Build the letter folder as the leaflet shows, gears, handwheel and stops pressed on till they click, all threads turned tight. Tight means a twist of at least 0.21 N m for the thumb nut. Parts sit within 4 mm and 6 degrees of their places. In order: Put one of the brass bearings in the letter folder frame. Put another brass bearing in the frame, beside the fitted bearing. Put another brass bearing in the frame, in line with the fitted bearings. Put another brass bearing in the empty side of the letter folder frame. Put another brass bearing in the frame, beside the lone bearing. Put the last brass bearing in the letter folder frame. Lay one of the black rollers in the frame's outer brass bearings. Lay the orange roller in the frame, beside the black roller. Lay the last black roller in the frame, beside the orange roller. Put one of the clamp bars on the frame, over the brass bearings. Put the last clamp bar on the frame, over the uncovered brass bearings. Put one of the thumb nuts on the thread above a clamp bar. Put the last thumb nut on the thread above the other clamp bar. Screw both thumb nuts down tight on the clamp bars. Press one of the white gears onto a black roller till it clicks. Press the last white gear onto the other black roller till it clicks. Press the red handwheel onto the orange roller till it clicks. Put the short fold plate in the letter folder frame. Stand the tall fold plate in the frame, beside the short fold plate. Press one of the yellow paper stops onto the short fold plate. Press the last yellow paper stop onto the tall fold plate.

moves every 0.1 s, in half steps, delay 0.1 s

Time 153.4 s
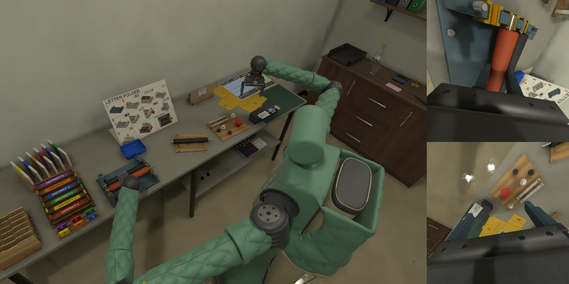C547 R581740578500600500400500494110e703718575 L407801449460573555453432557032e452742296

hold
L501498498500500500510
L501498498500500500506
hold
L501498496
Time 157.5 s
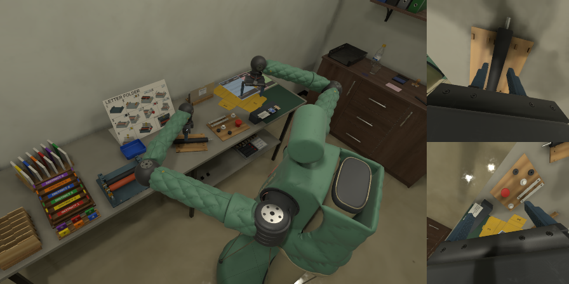C547 R581740578500600500400500494110e702718575 L484800538500600499484501599041e452734415

L501518496
L501532496503498499500
L499538497
L499534497
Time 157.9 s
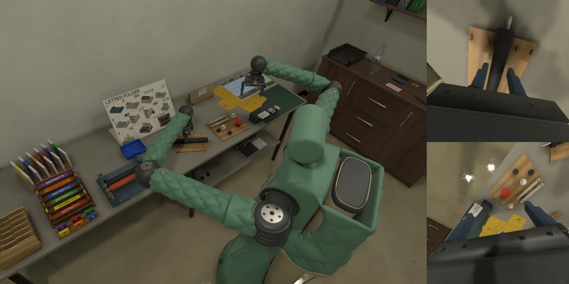C547 R581740578500600500400500494110e702718575 L483806538500600500483500599041e453738415

L501522498
L502510497
hold
hold
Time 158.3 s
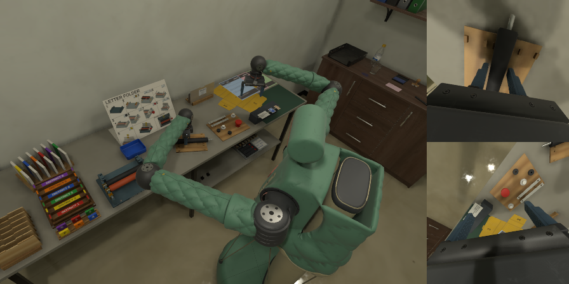C547 R581740578500600500400500494110e702718575 L483810538500600500483500599041e453740415

L499496497500500500460
hold
hold
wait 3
L502484497
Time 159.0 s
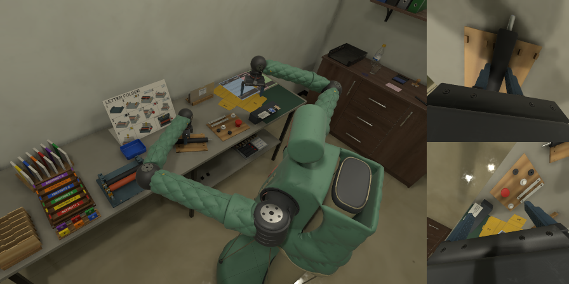C547 R581740578500600500400500494110e702718575 L483810538500600500483500599032e453740415

L501468496
L495442489502498501500
L486420478503496502500
L467418456508494506500
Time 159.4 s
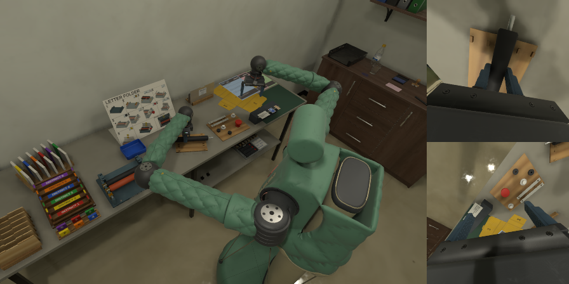C547 R581741578500600500400500494110e702718575 L482801536499600501482499598032e451735412

L453430434512490508500
L441454416513488509500
L438470414516486509500
L433482410518486510500e469496394
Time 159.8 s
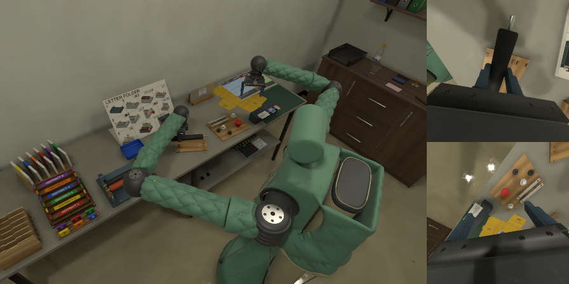C547 R581740578500600500400500493110e702718575 L471790520491599510475488596032e443729392

L437486412518486510500e475498395
L438486411515488510500e479496393
L439488412516488509500e485504395
L436486410518486510500e490506388
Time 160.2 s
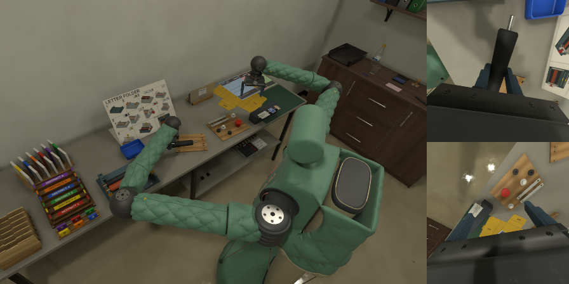C547 R581740578500600500400500494110e703719575 L457788503483596521467474591032e438728368

L436486410519486508500e495508387
L436486410519486508500e501510386
L438488411517488507500e506508390
L438488411519488508500e511510389
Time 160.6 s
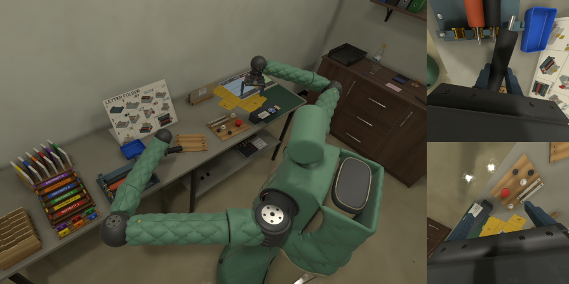C547 R581740578500600500400500494110e703718575 L444786484474592531461461583032e438729343

L438486411519488508500e516512385
L438486411520488506500e522508391
L434486409520488506500e527510390
L436488410520488506500e532512391
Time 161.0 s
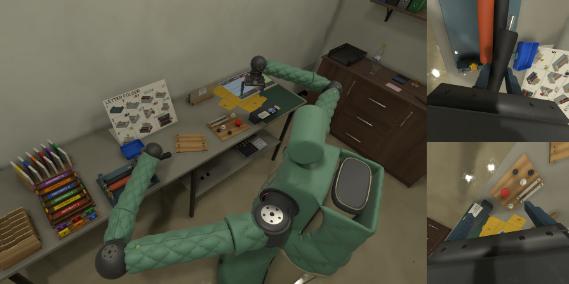C547 R581740578500600500400500494110e703719575 L430784466467585541456448573032e442730318

L436490410522488508500e537510394
L438500414522488508500e539512405
L440518415520490506500e542520407
L455540432517492504500e534522433
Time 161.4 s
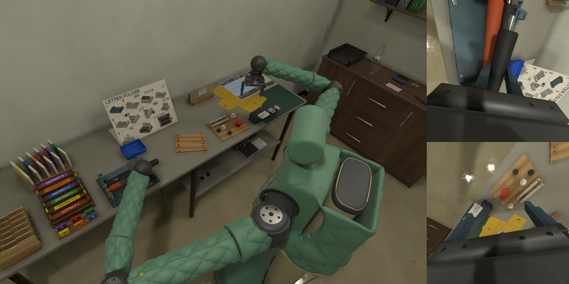C547 R581740578500600500400500494110e703718575 L417785449459577549454436561032e451733296

L466556450512494501500
L482550473507496500500
L494534488
L501514496
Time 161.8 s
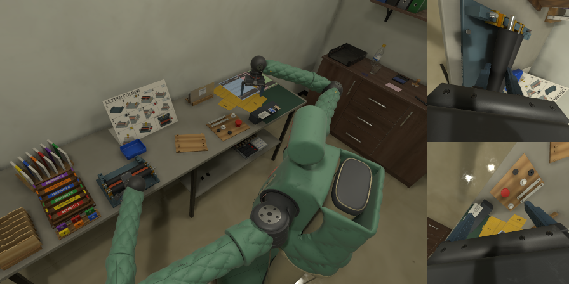C547 R581740578500600500400500494110e703719575 L412796442457573552453432556032e454737289

hold
L502496497
hold
hold
L501500498
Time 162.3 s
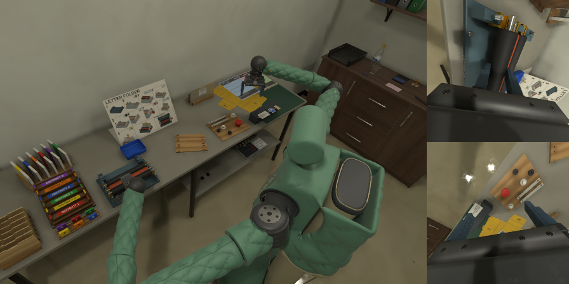C547 R581740578500600500400500493110e703719575 L412796442457574552453432556032e455737289

L503506499
L504512498
L504516498503502499500
L502516497
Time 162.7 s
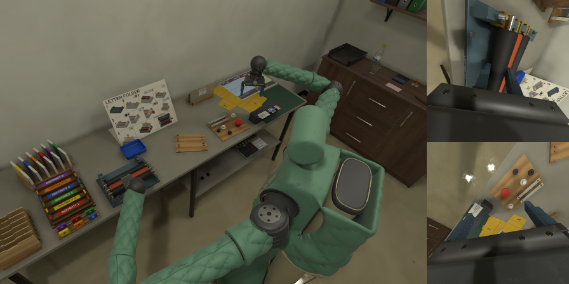C547 R581740578500600500400500494110e703719575 L412799442457573552453432556032e455739289

L501510498
L499504497
hold
L502496497
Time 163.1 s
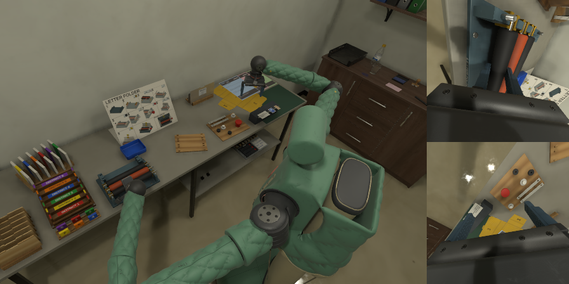C547 R581740578500600500400500494110e703719575 L412801442457573553453432556032e455740290

hold
hold
hold
R499484497 L501498498500500500510
R497472501500504500460 L502496497500500500506
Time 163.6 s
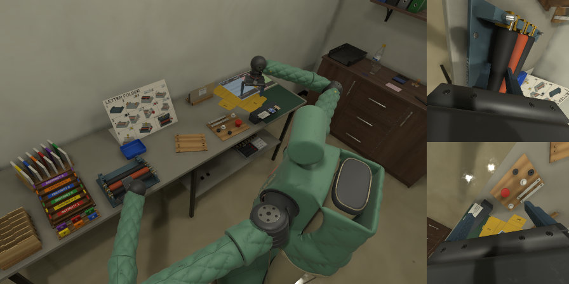C547 R581740578500600500400500494110e702719575 L412801442457573553453432556032e455740290

R485476507500516500460 L506488492
R474494516500528500460 L511478484e502486494
R466520521500536500460 L521464473
R464544524500538500460 L526448467500500500500
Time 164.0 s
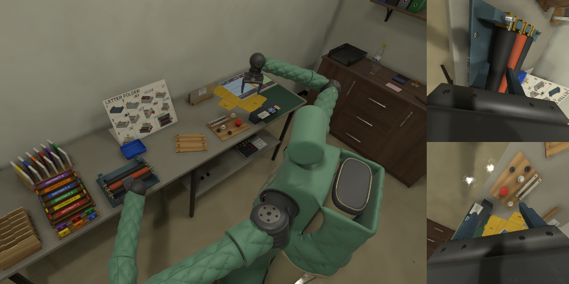C547 R577738581500600499400500507070e698717578 L414799440457573553453432556038e456737287

R465562522502538501460 L521428466498500499500
R464570524502540501461 L514410469496502499500e509460477
R464574524502540501500 L513404460492504497500e511450474
R464578524500538500500 L516410441487504494500
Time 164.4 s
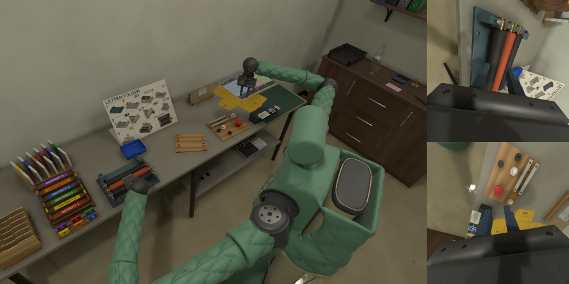C547 R568754587500600499408500538021e693717580 L418781432458575551453434559038e459729280

R464580524500538500500 L521422424484504491500
R464586524502540501500 L523428411482506490500
R465588522502540501500 L526436406482506490500
R466590521502536501500 L527444404481506489500
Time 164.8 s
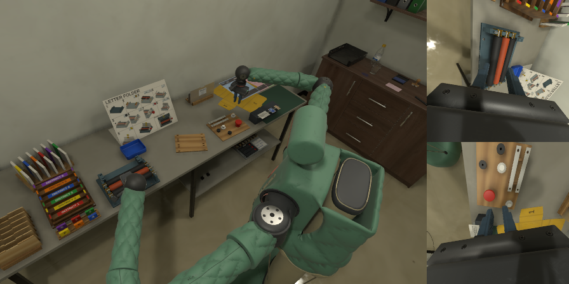C547 R562769592500600499420500560021e687718583 L422768418464582544452443566038e467722268

R467596523502534501500 L528448403481506489500
R471600521502532501500e452506520 L527448402479508488500
R477598516500526500500e455506520 L528446400479508488500
R483584510502518501500 L527446402481508489500
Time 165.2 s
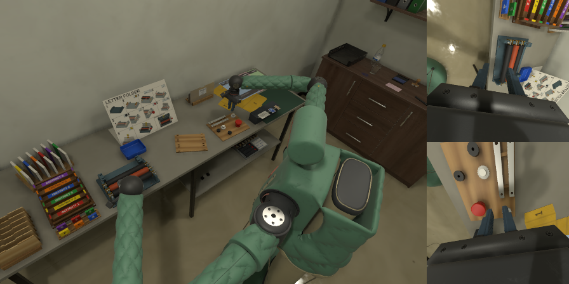C547 R555790596500600500436500577021e680719586 L428757399472590534451457576038e478717257

R491564506502510501500 L528448400482508487500
R499540502 L529444398480508486500
R501514498 L528446400480506486500
R499502497500500500500 L528446400480506486500
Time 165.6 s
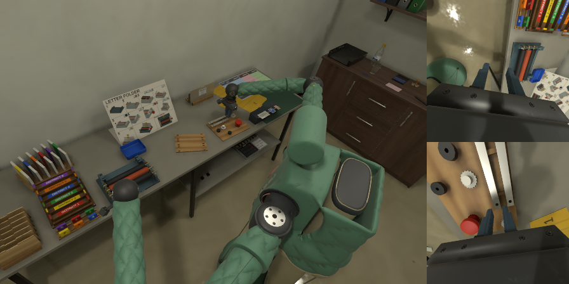C547 R554803598500600500442500581021e677721587 L434745376483596521453473584038e488716248

L527446397480508486500
L526448399482508487500
L528454396480508486500
L529466394480508486500
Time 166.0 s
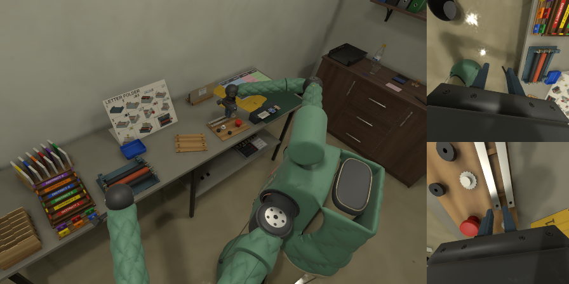C547 R553803598500600500442500581021e676721587 L439736358491599511455486588038e497715241

L526496406482508487500
L522526423486506488500
L512538455490504493500
L505532482
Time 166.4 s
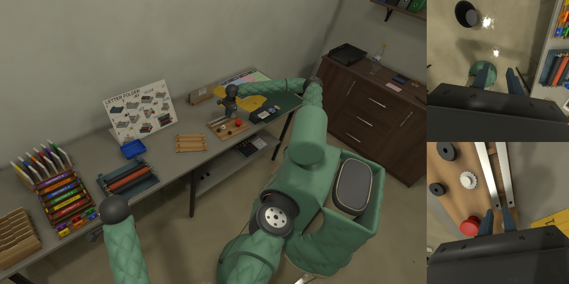C547 R553803598500600500442500581021e676721587 L444737341500600501459499591038e506716236

L502516497498500499500
L501504498
R503498499
hold
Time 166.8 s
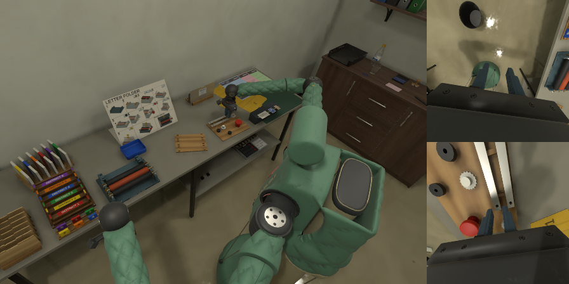C547 R553803598500600500442500581021e676721587 L444740340501600499460501592038e507716235

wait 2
L502498501
R502498501 L503498502
hold
R503498499
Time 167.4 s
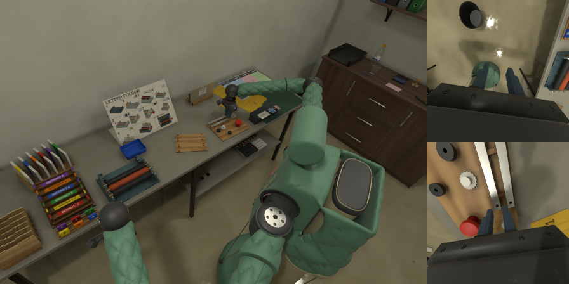C547 R553803598500600500442500581021e676721587 L444740340501600499460501592038e507716235

hold
hold
R501504498
R502512497500498500500
R502522497
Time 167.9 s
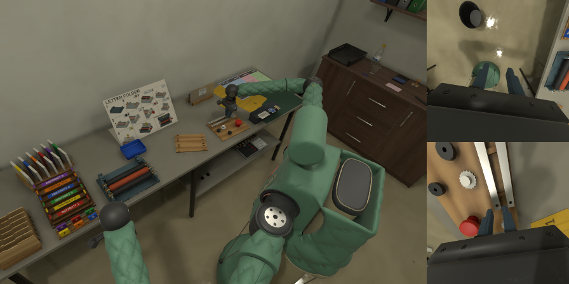C547 R553804598500600500442500581021e676721587 L444740340501600499460501592038e507716235

R504530498500498500500
R503526499
R503518499
R501508498
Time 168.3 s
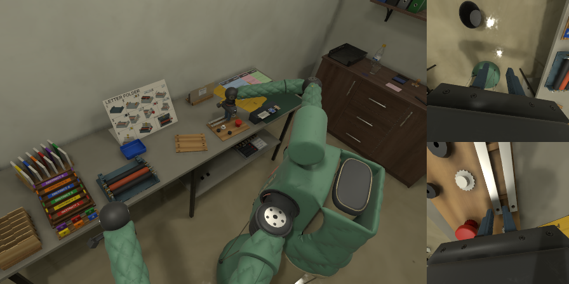C547 R553810597500600500440500580021e675722588 L444740340501600499460501592038e507716235

hold
hold
R502496501502500501480
hold
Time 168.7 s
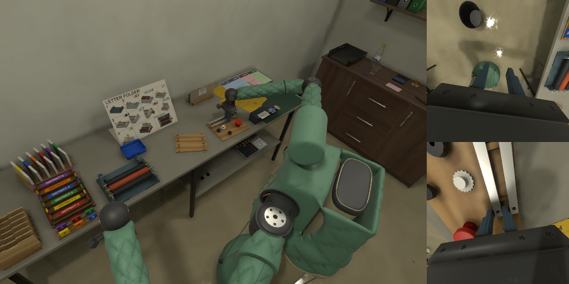C547 R553810597500600500441500580021e675722588 L444740340501600499460501592038e507716235

hold
hold
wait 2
R501484498
R501466496
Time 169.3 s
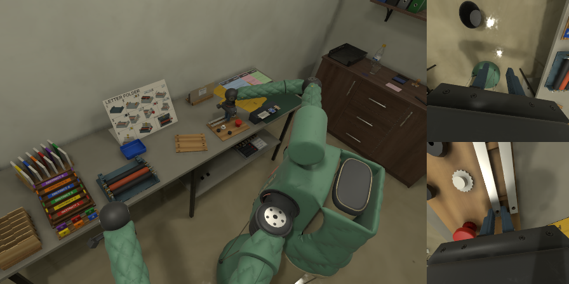C547 R553810597500600500440500580015e676722588 L444740340501600499460501592038e507716235

R490440486500502500500
R476422469500506500500
R450424441500514500500e453486516
R428440414500522500500e425486521 Le488504504
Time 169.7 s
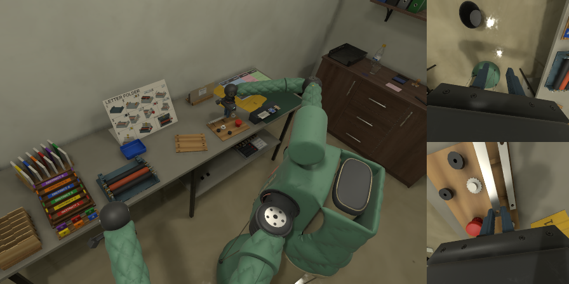C547 R548796591500600501445499583015e673720588 L444740340501600499460501592038e507716235

R412460398500524500500e403490525
R409478393498526499500e388496525
R406484389497528501500e379496521
R408488388499528502500e375498516
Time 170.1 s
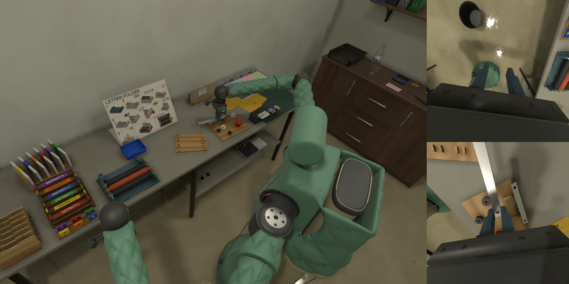C547 R529791570501600500461500592015e652719593 L444740340501600499460501592038e506717236

R408486388499526502500e368498511
R410486391499526502500e366500504
R408488390499528502500e360500498
R409488393500528500500e360500491
